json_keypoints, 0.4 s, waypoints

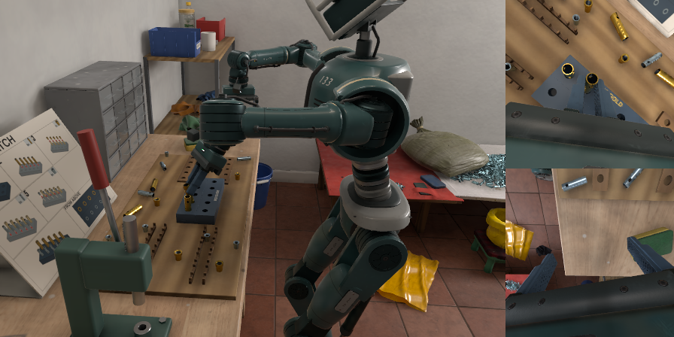R 369 -339 133, 0 0 -100, 97 25 0, 110. L 458 107 83, 49 29 -82, 50 -87 -1, 16. Base. Camera 252 1066 598, 4 -90 -42, -100 -5 3
{"right": {"points": [368.8, -339.3, 252.6, 306.2, -355.0, 132.3, 432.2, -322.8, 132.8]}, "left": {"points": [399.4, 71.9, 181.5, 466.8, 91.7, 82.6, 449.1, 122.6, 83.1]}, "base": [0.0, 0.0, 0.000]}

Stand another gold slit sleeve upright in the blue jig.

{"right": {"points": [369.5, -339.1, 252.2, 306.8, -354.9, 132.1, 432.7, -322.7, 132.4]}, "left": {"points": [370.2, 55.5, 150.9, 453.8, 93.9, 73.3, 443.9, 111.2, 73.7]}, "base": [0.1, 0.0, 0.000]}
